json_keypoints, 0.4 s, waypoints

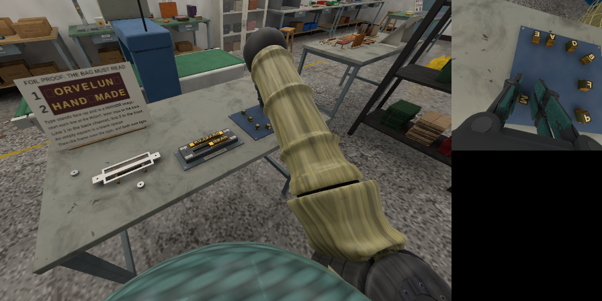R 842 -543 48, -50 -5 -87, -10 99 0, 25. Base. Camera 126 -29 542, 65 -25 -72, -36 -93 0
{"arm": {"points": [901.4, -537.5, 152.1, 844.2, -565.7, 47.9, 839.5, -520.8, 48.1]}, "base": [0.0, 0.0, 0.000]}

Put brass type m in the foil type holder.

{"arm": {"points": [902.0, -537.1, 152.0, 843.5, -553.0, 48.0, 841.5, -532.9, 48.0]}}
